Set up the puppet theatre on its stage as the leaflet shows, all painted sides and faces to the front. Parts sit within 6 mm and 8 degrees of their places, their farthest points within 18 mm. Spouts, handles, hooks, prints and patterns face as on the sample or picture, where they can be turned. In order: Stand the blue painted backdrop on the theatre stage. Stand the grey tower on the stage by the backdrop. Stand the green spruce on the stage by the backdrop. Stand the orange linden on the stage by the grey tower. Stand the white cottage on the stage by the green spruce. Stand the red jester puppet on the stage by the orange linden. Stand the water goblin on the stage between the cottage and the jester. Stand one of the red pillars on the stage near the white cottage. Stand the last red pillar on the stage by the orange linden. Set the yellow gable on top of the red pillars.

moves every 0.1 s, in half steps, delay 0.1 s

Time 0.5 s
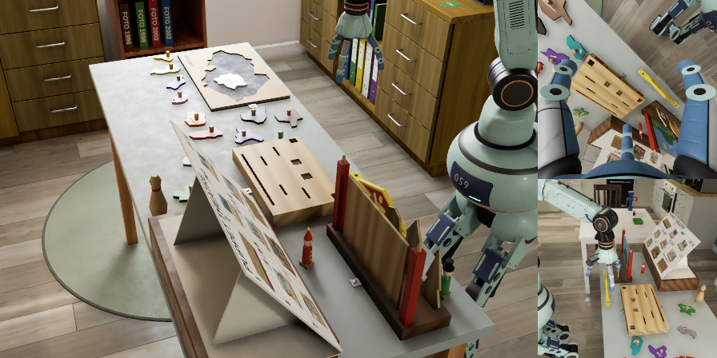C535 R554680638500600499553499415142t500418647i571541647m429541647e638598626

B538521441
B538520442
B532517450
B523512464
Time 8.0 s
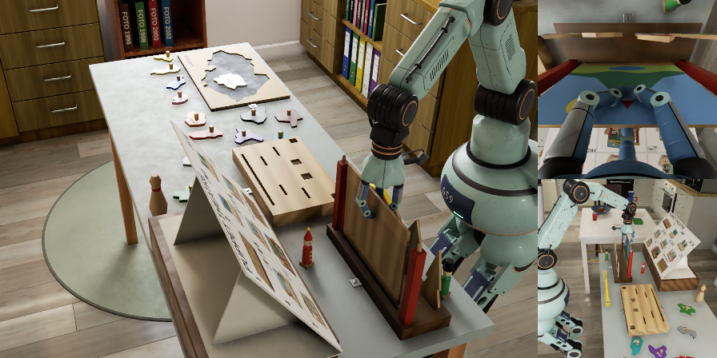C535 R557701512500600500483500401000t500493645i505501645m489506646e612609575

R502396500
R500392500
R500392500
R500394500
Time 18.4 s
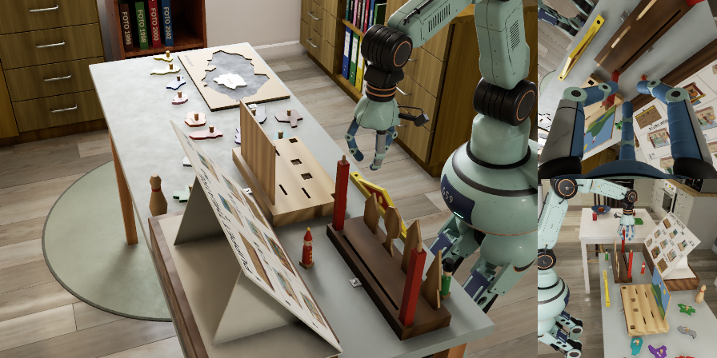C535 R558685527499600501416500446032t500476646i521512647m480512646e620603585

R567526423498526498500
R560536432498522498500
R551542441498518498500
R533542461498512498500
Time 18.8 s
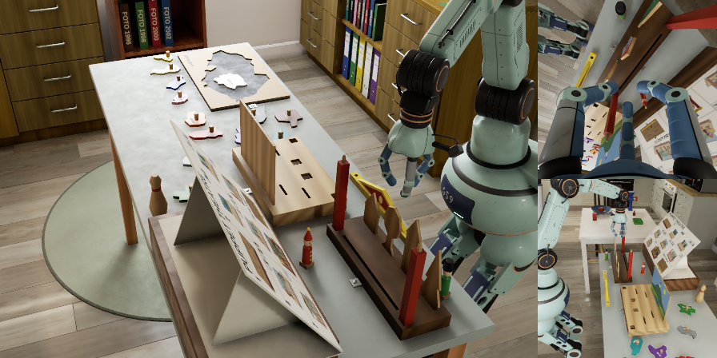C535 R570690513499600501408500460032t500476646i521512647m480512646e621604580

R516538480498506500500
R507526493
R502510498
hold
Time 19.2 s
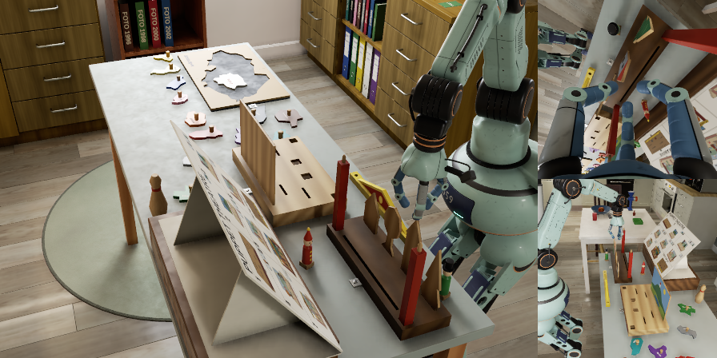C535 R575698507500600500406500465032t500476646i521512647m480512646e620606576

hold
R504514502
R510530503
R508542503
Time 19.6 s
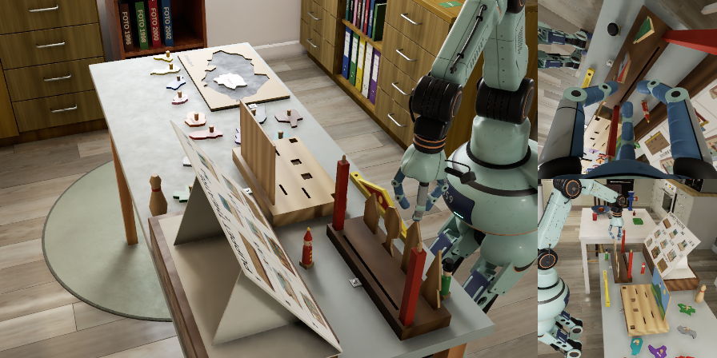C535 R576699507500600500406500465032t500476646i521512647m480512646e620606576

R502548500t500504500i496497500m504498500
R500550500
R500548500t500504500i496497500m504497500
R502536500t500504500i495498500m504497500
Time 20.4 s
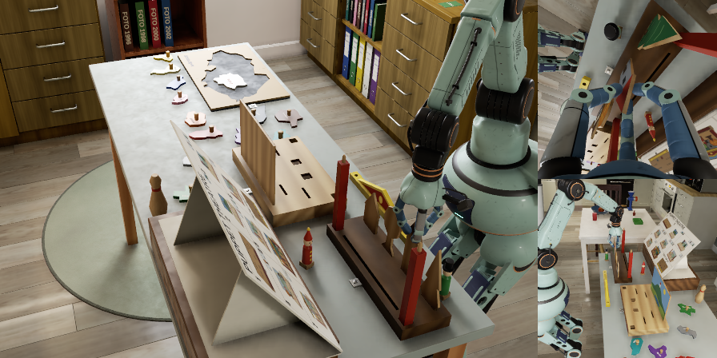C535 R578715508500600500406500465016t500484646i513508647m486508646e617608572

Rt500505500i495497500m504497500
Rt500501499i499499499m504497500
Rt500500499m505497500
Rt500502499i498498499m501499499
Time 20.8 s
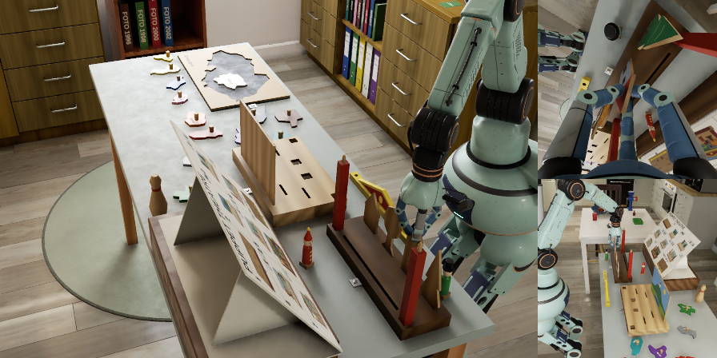C535 R578715508500600500406500465008t500487647i509506647m490506647e617608572

Rt500513495i487491493m511493493
Rt500522488i476485483m521487483
Rt500527482i471482474m528482474
R500496500i473482475m527482475
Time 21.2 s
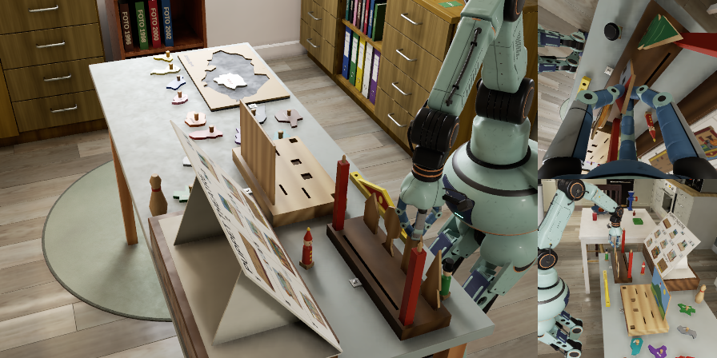C535 R578715508500600500406500465002t500488647i505505646m494505646e617608572

R500478500t500526483i474482476m527483475
R502456502t500525484i473482475
R505430513
R509416529500502502500
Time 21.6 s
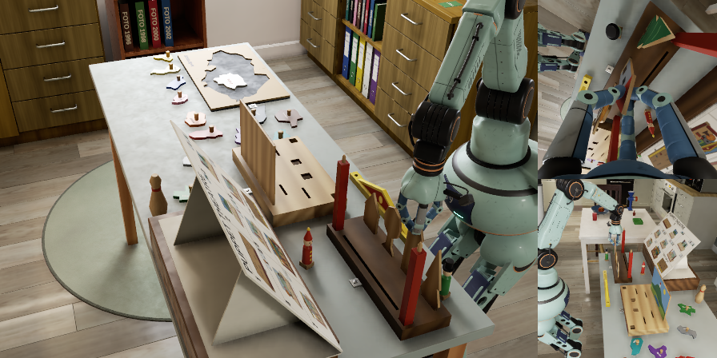C535 R578711508500600500406500465001t500489646i504505645m494505645e619607574

R514420556500502504500
R517432578499500508500
R516444592501498510500
R511454600501500510500
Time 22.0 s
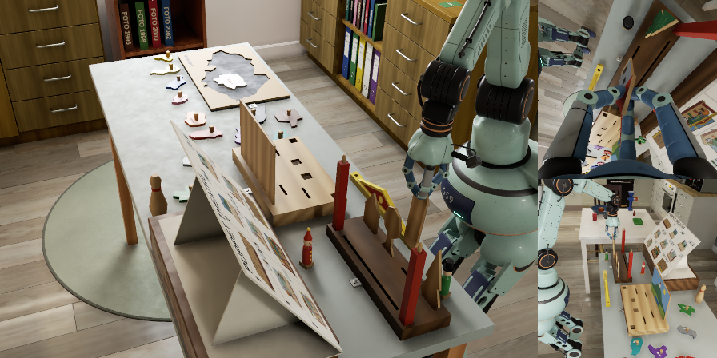C535 R580694519496600499406496466001t500489646i504505645m494505645e627600588

R499460600499500510500
R489464601499500510500
R476466602501500512500
R465470599501500512500
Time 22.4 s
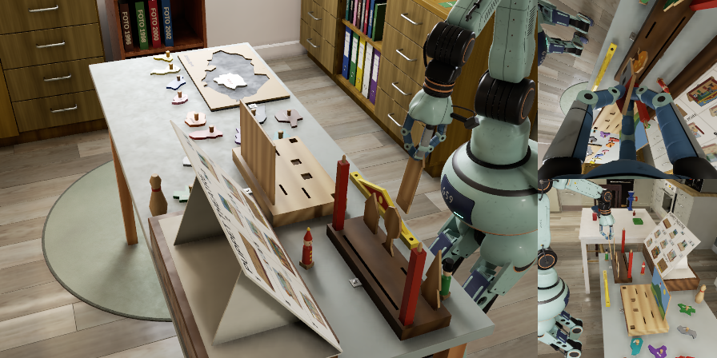C535 R580684540488599497407488465001t500489646i504505645m494505645e640595607

R451474593501500512500
R440476588501500512500
R429480580499500512500
R421488576499500512500
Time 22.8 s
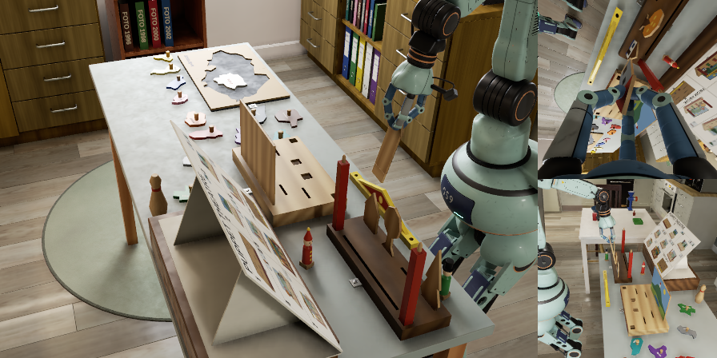C535 R568677563478598495409478465001t500489646i504505645m494505645e652594613

R414496569501500512500
R408504562501500512500
R403514555501500510500
R402524549501500510500
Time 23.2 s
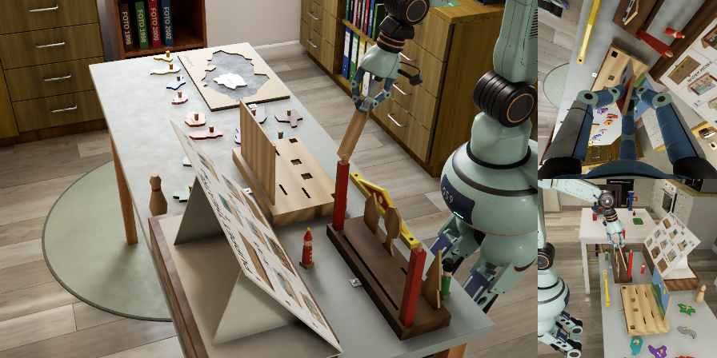C535 R552677576472596494411472465001t500489646i504505645m494505645e649594609

R405538544499500510500
R409552538499500510500
R422568529499500508500
R437582521499500506500
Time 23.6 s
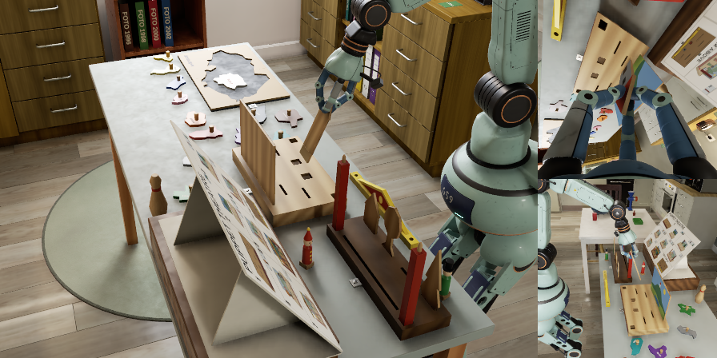C535 R532684586466594493413466465001t500489646i504505645m494505645e634596604

R456586513
R477580507502500504500
R492560503
R498540502
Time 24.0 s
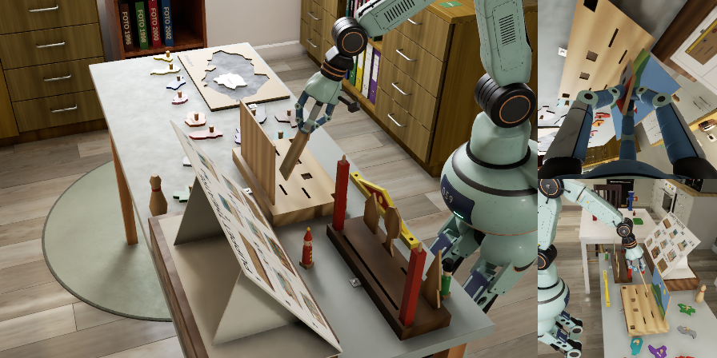C535 R522702589464593493414464465001t500489646i504505645m494505645e620599603

R500522500
hold
hold
hold
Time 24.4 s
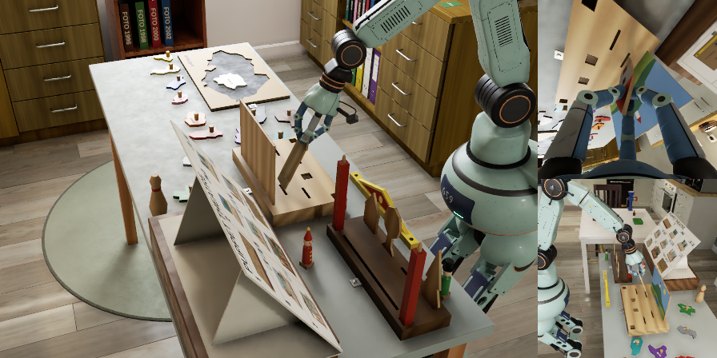C535 R522707589463593494414463465001t500489646i504505645m494505645e618600602

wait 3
R498506500498498498500
R498514500
R498516502498498498500
R500512502
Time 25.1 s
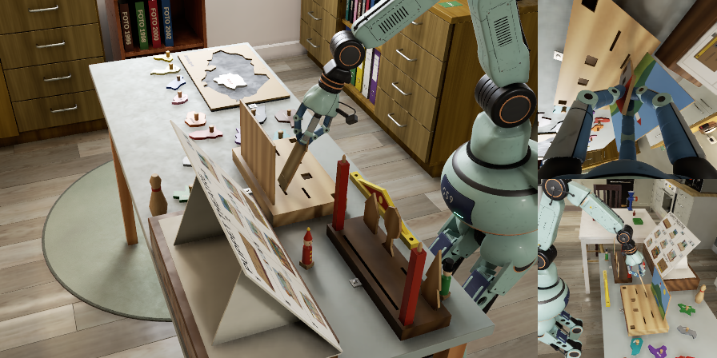C535 R522708589464593493414464465001t500489646i504505645m494505645e616601602

R504508500500496500500
R508506499
R505504494500498498500
R497500492501500494500
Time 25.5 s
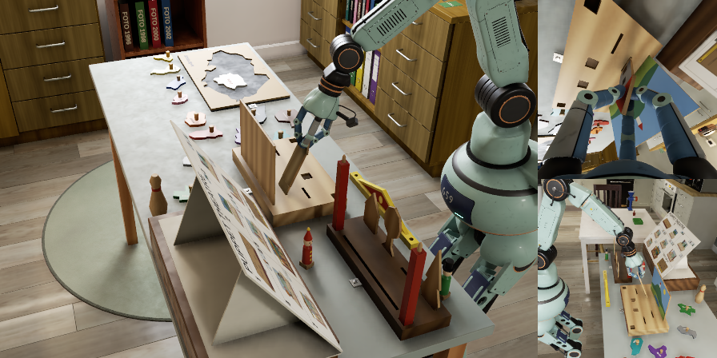C535 R522711589464593492414464463001t500489646i504505645m494505645e616601602

R477496493502502482500
R456494497502504468500
R446498498504504462500
R444502496506502464500
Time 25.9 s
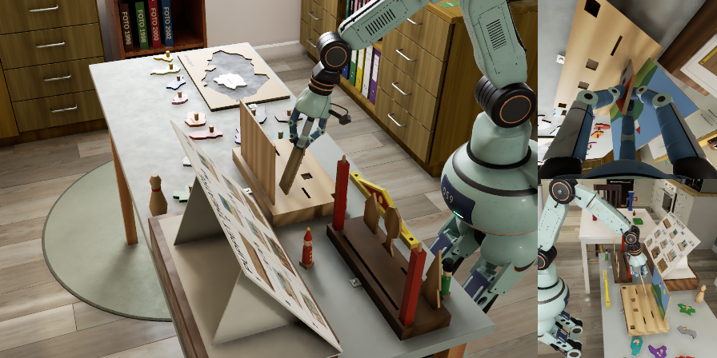C535 R518710588477597493410476464001t500489646i504505645m494505645e608605601

R455506491507500471500
R465510490509500477500
R481514492506500487500
R494518497
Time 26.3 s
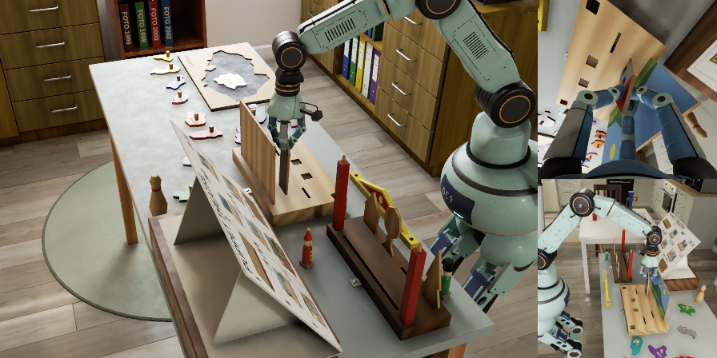C535 R509711586500600498407500464001t500489646i504505645m494505645e590617598

R500512500
hold
R500500500
hold
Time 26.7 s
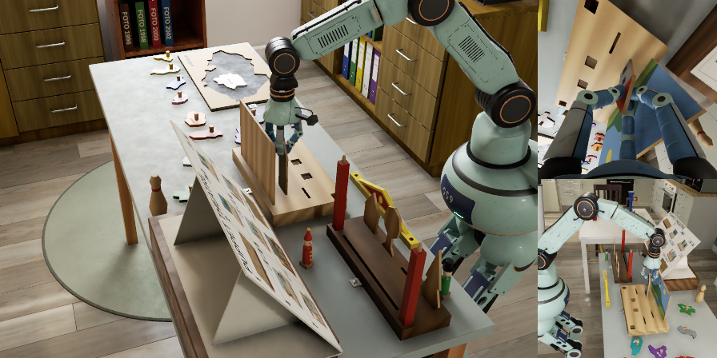C535 R508714586502600499407502464001t500489646i504505645m494505645e587619598

Rt500519489i478486483m521486483
Rt500507497i492495495m508495495
R500500500500500502500t500499500i501500500m499500500
R498500500500500504500t500497500i503501500m498501500
R498500500498500504500t500496499i504502499m496502499
R500500500498500504500t500492499i509504500m493503500
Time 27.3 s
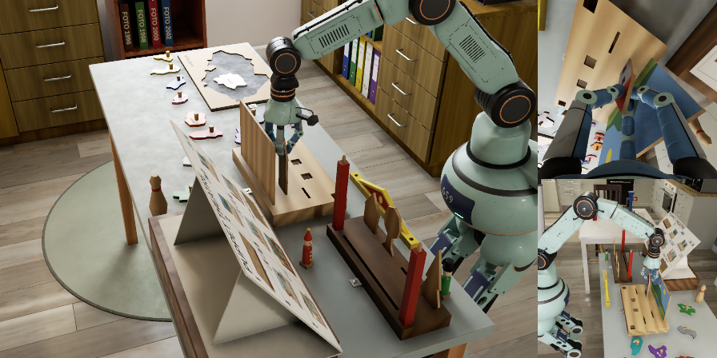C535 R508714586501600499407500464006t500486647i506506646m492506646e588619598

R500500500t500493500i509504501m493503501
Rt500497501i507502502m494502502
R498500500i504501501
hold
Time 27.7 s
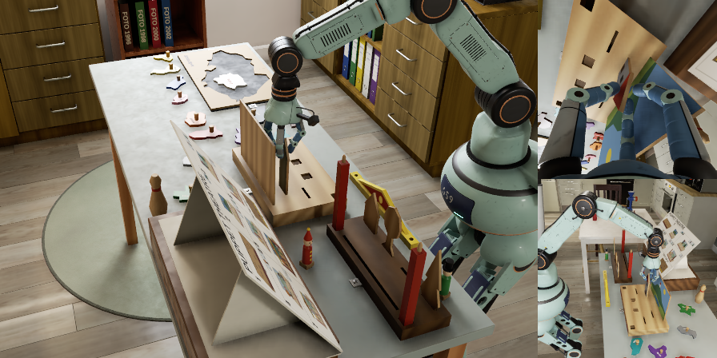C535 R508714586499600498407498464021t500479646i515510646m485509646e589618598

Rt500501500i501500500m499501500
hold
hold
R500478500
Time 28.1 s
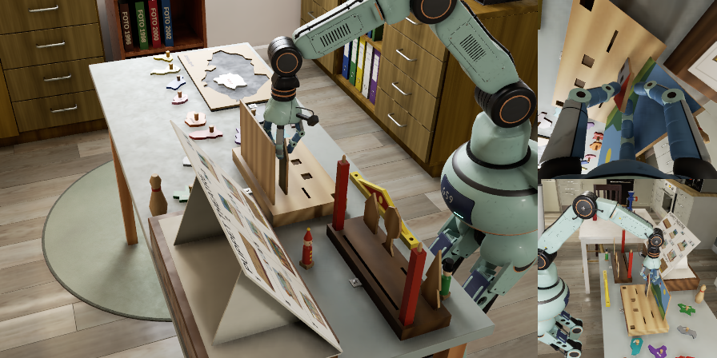C535 R508714586499600498407498464023t500480647i517510647m484510647e589618598

R500454500
R502428500
R504410496t500496500i504502500m496502500
R516406480
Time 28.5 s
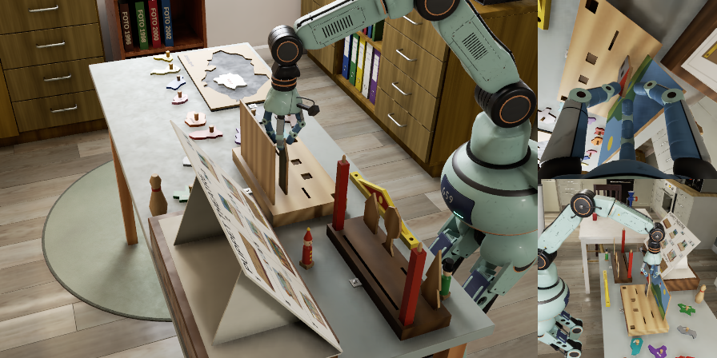C535 R508702586499600498407498464023t500480647i517510647m483510647e593615599

R531414459500502500500
R547434439
R557456426
R562474418
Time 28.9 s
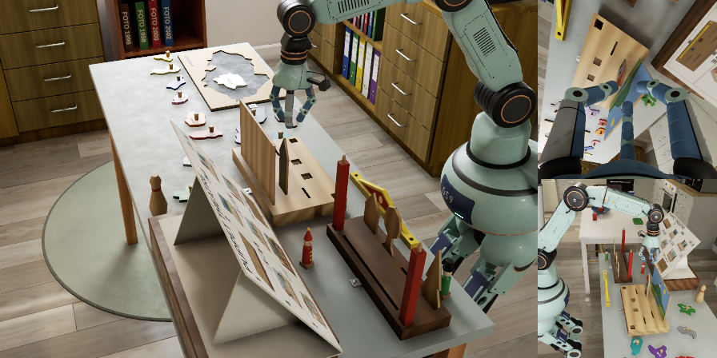C535 R514686578498600498406498465031t500477647i520512647m480512647e600610597

R564488415
R564498413
R564502415500500498500
R564506415
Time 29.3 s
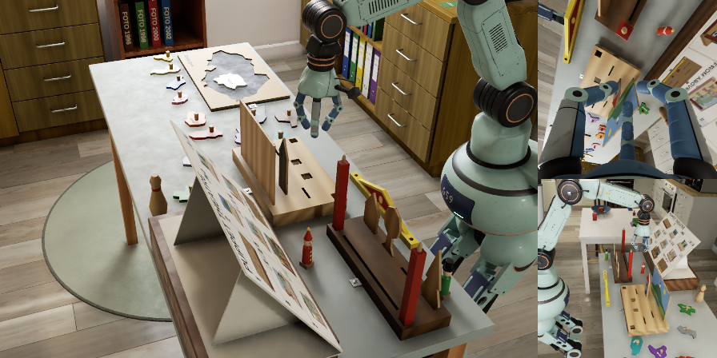C535 R528683559498600498406498465031t500477647i520512647m480512647e609605593

R564510415
R566514415
R564516417
R564518417500502498500
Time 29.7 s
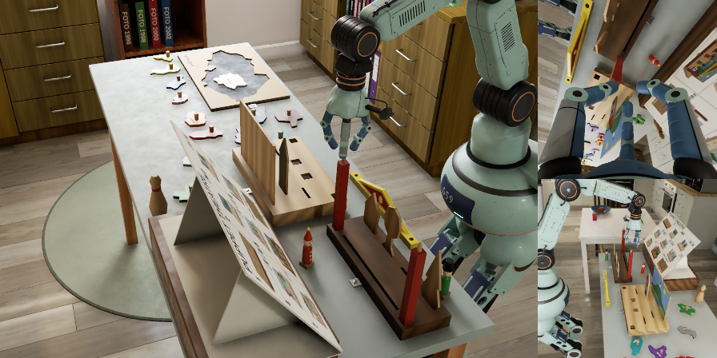C535 R544685538499600499406499465031t500477647i520512647m480512647e615604587

R562520414
R564520415
R564520417
R564520417
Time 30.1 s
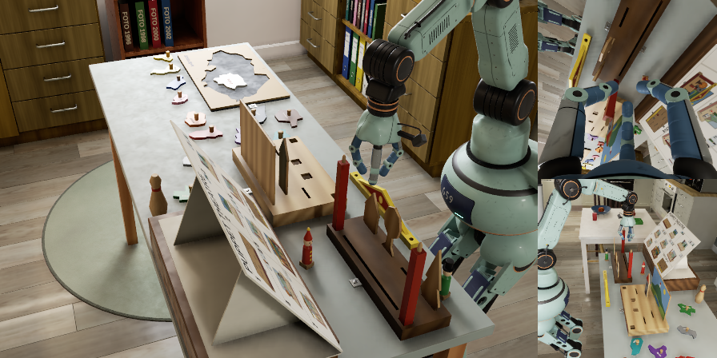C535 R556689522499600500406499466031t500477647i520512647m480512647e616605582

R564522415
R562522416
R562524418
R557524424
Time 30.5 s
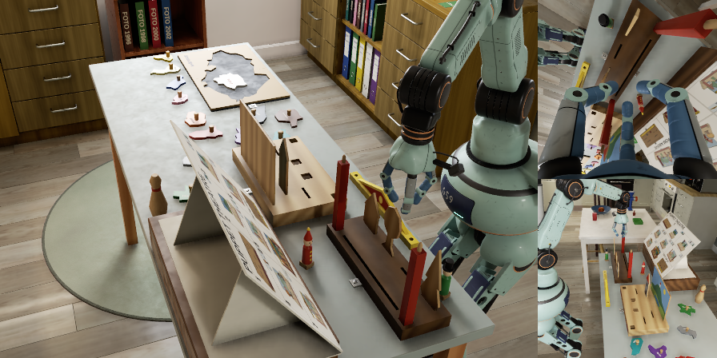C535 R570694503499600500406499466031t500477647i520512647m480512647e618608574

R550526431
R538526448500502500500
R526522467
R512514483
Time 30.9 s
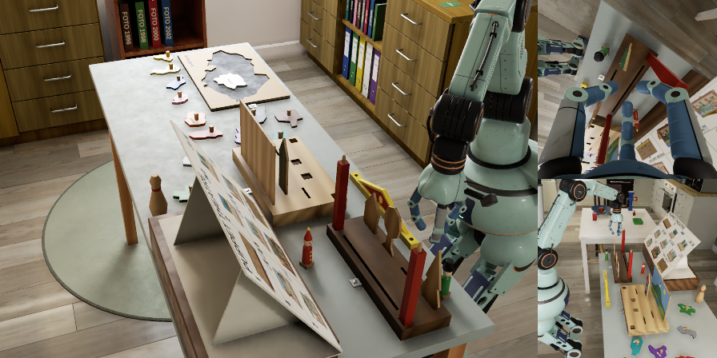C535 R581699489499600500406500466031t500477647i520512647m480512647e619612564

R505506494
hold
hold
hold
R504518502
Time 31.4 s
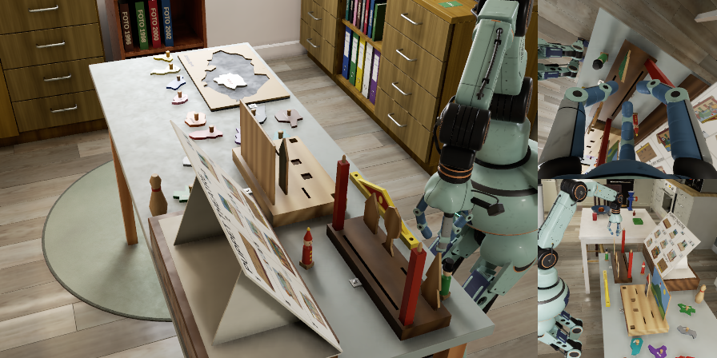C535 R583701486499600500406499466031t500477647i520512647m480512647e619613562

R510536503
R508548503
R502552500t500506500i496498500m504497500
R500556500
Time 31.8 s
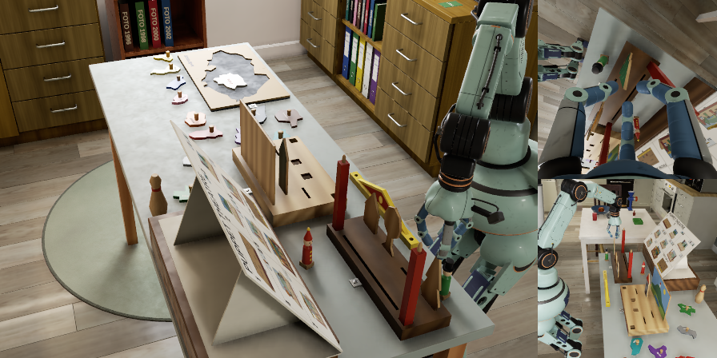C535 R585708487499600500406499466031t500477647i520512647m480512647e619614561

R500554500t500506500i496497500m504497500
R502542502t500506500i496497500m505497500
R504530502t500506500i496497500m505498500
R504516500t500506500i495498500m505498500
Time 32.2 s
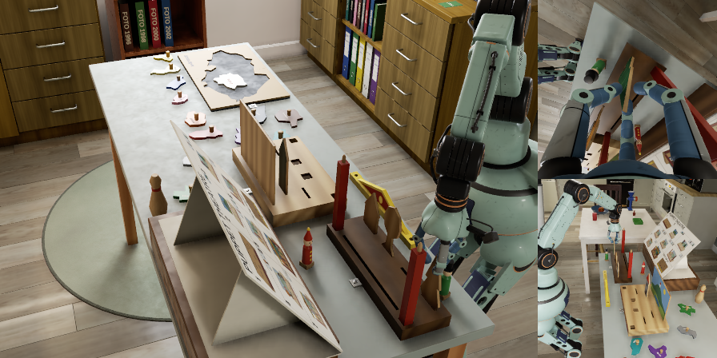C535 R585720487499600500406499466017t500485647i515509647m485508647e617617558

Rt500506500i495498500m505497500
Rt500501500i499500500m505497500
Rm505496499
Rt500512494i488492493m512492492
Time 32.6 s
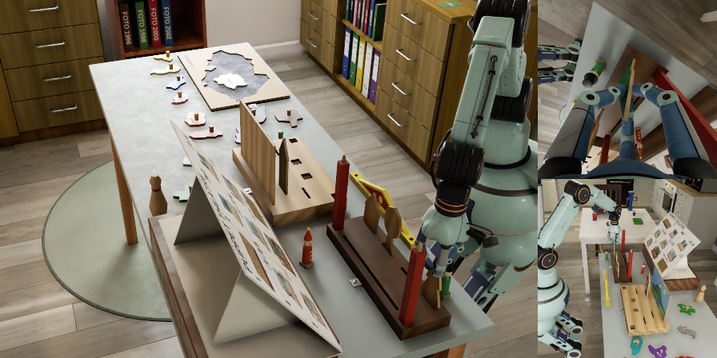C535 R585721487499600500406499466010t500489648i512508647m489507648e617617558

Rt500522487i476485483m521486483
Rt500529480i471482475m527482475
Rt500528481i476483479m523482478
Ri477482480m523481479
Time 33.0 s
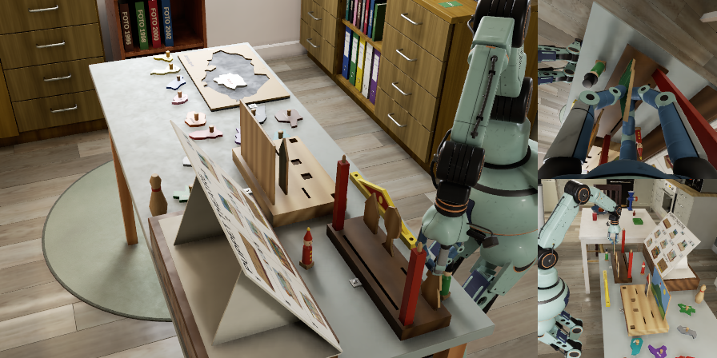C535 R585721487500600500406500466001t500491646i506506644m495506644e617617558

Rt500526483i478482480m522481479
R500496500
R500478500
R500454502
R500430514i479481480m521480479
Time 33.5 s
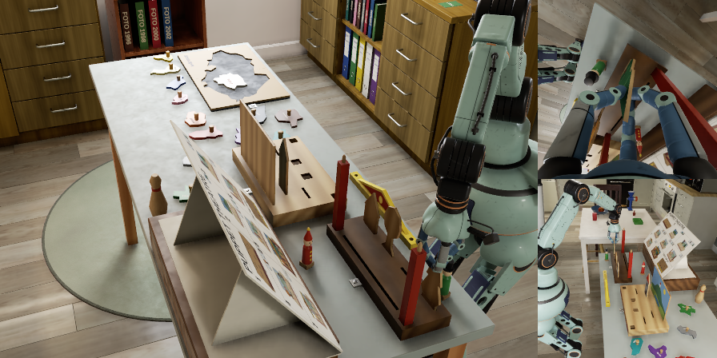C535 R585718487500600500406499466001t500491646i506506644m495506644e617616558

R503418530
R503428561500500504500i475483478m521479479
R504448589499500506500
R502466603499500506500
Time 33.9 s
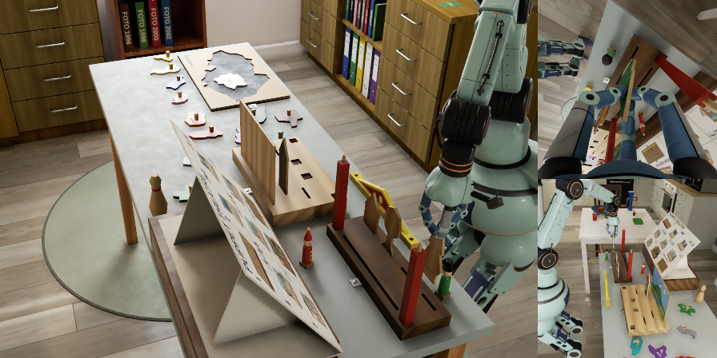C535 R586701499497600499406497466001t500490646i505506644m495506644e623606574

R498480606499500506500t500527482m525483477
R492490608501500508500
R486494609501500508500
R482498607501500508500
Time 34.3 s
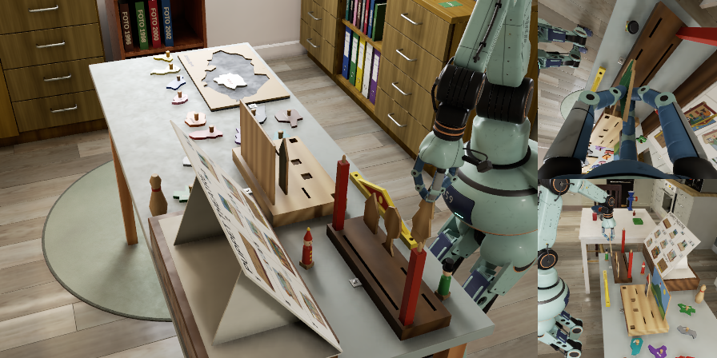C535 R584698520492600498406492466001t500491646i505506644m495506644e629599588

R478500608501500508500
R472504606499500508500
R468506603499500506500
R462508600501500506500
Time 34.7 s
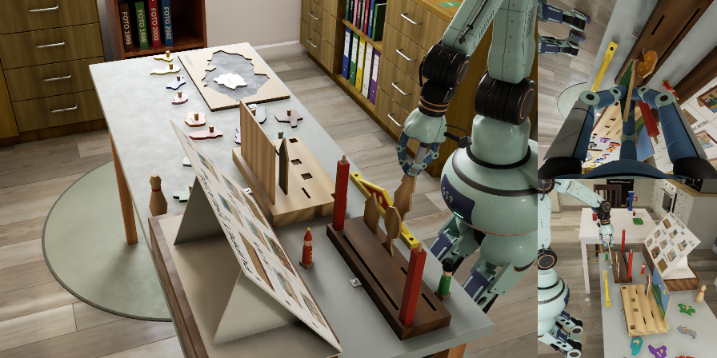C535 R579698544486599496407486466001t500491646i505506644m495506644e637595603

R457508598501500508500
R451510597501500510500
R447512595501500508500
R442512590501500508500
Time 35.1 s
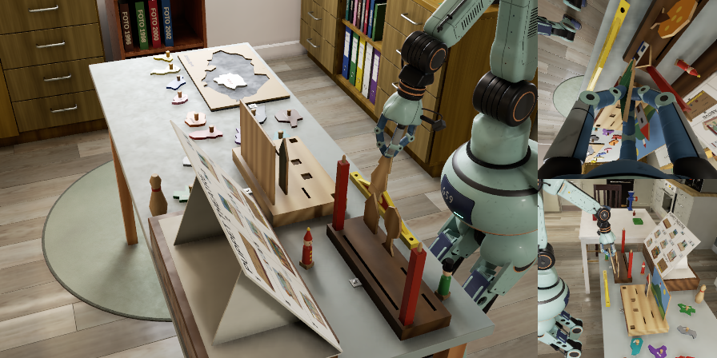C535 R568701568480598495408480466001t500491646i505506644m495506644e645594609

R436512589501500508500
R434512587501500508500
R430512585501500508500
R427510580501500508500
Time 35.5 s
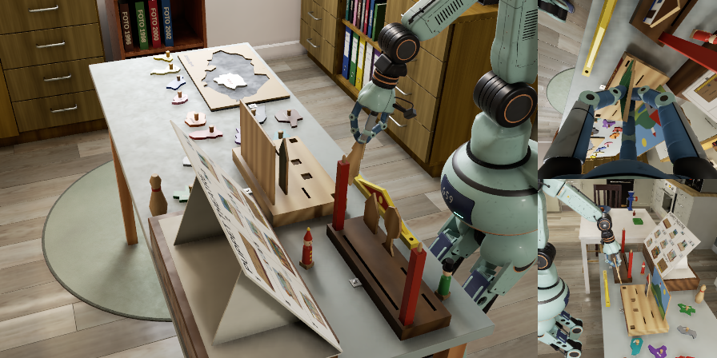C535 R555703584476597495409475466001t500491646i505506644m495506644e643594606

R421510578499500508500
R419512575499500508500
R415512573501500508500
R414512571501500508500
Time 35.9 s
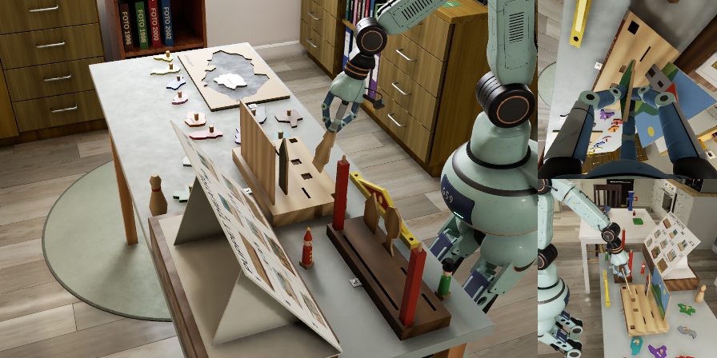C535 R539705601471595494411470466001t500491646i505506644m495506644e632596605

R412512567499500508500
R408512564499500508500
R411512560499500508500
R418512553501500508500
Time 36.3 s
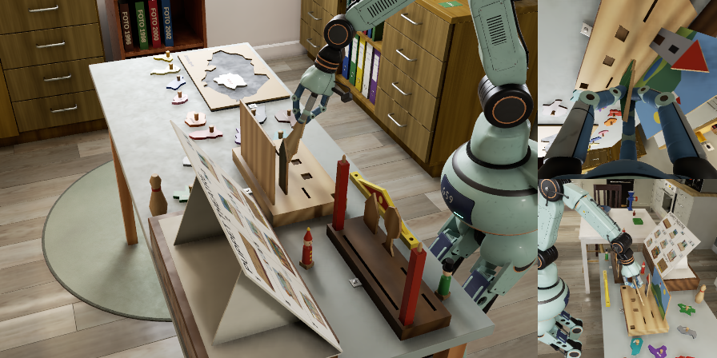C535 R520708616466594493412466466001t500491646i505506644m495506644e616601608

R431512541501500506500
R457518523500500504500
R481520510
R494512503
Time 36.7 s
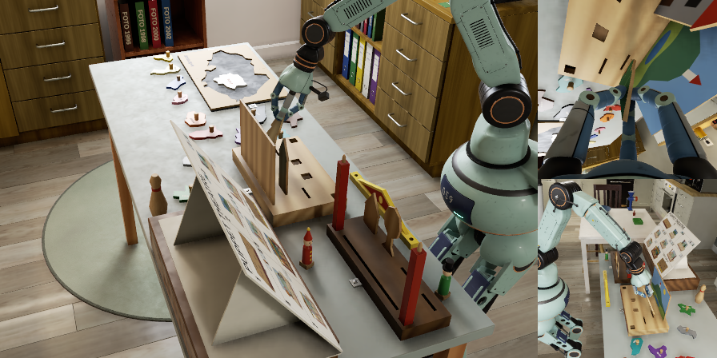C535 R508711623463593493413463466001t500491646i505506644m495506644e604606612

hold
hold
R500500498500500502500
hold
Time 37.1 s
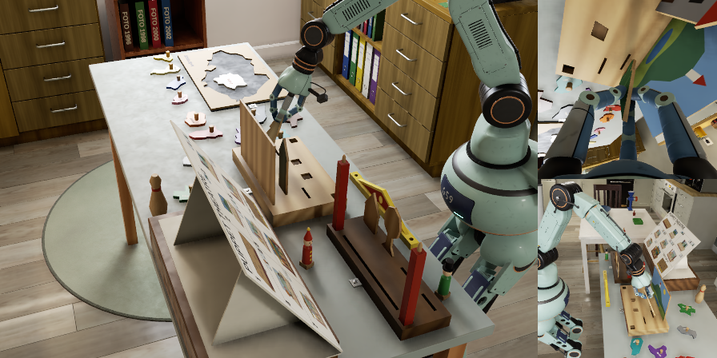C535 R507712624462592493414462466001t500491646i505506644m495506644e603607612

hold
hold
R500508500500502496500
R498516500501502494500
R498516500
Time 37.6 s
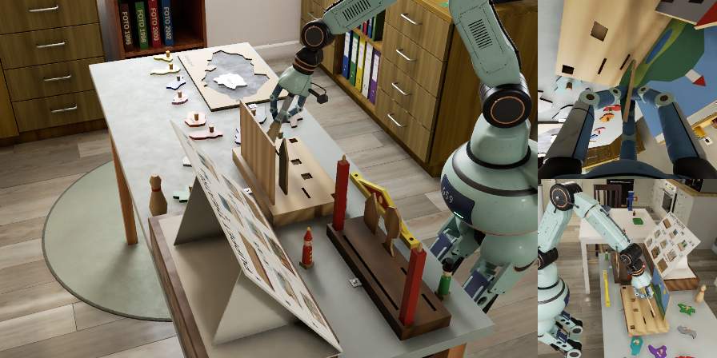C535 R507713624463593493413463467001t500491646i505506644m495506644e602607612

R500512500500498498500
R504510500
R508506499500498500500
R506504497500498498500
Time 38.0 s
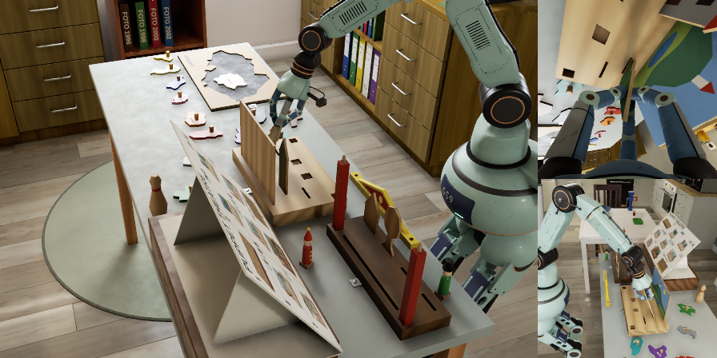C535 R507716624465593493413465466001t500491646i505506644m495506644e601609612

R497502494501500494500
R479498494502502482500
R462496496501504470500t500526483
R454498497504504464500
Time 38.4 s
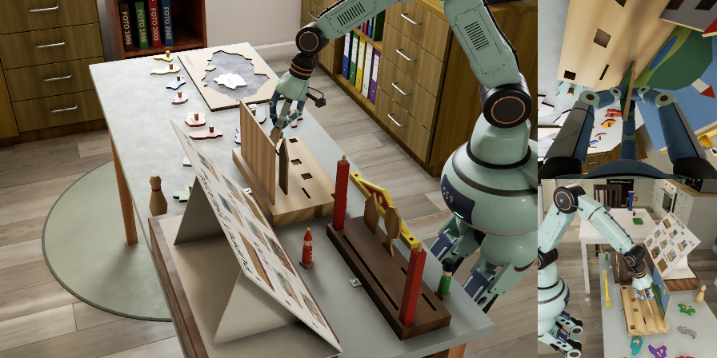C535 R505716622474596494410473466001t500491646i505506644m495506644e594613612

R452500497506502464500
R458504493508500469500
R469510490509500477500
R483516494506500487500
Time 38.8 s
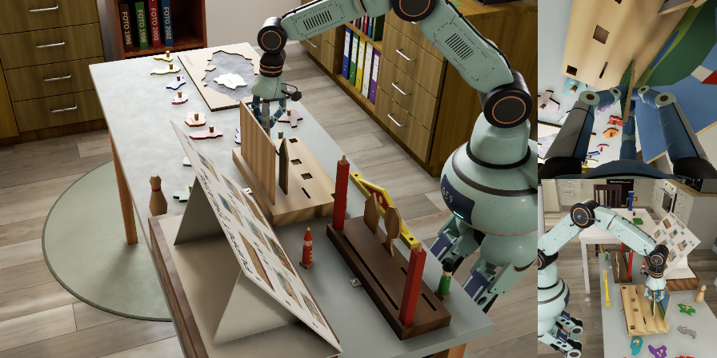C535 R498716622496600498406496467001t500491646i505506644m495506644e582624613

R494518497
R500512500
hold
hold
